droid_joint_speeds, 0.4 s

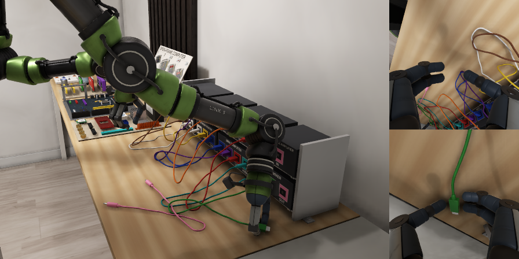R joints 14 30 37 -35 -88 -51, 546 -404 781, 3 -4 -100, 69 72 0, 27, tips 0 -22 129, 12 22 131, -12 22 131. L joints -31 -16 115 -34 -77 -118, 383 110 896, 2 -3 -100, 87 49 0, 32, tips 0 25 130, 12 -24 131, -12 -24 131. Torso joints 736. Base. Camera 114 -978 1305, 39 85 -36, 91 -42 0

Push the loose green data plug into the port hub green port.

[0.00, 0.00, 0.00, 0.00, 0.00, 0.00, 0.86, 0.000, 0.014, -0.001, 0.000, -0.010, -0.001, 0.000, -0.012, 0.000, 0.00, 0.00, 0.00, 0.00, 0.00, 0.00, 0.75, 0.000, 0.000, 0.000, 0.000, 0.000, 0.000, 0.000, 0.000, 0.000, 0.000, 0.000, 0.000, 0.000]
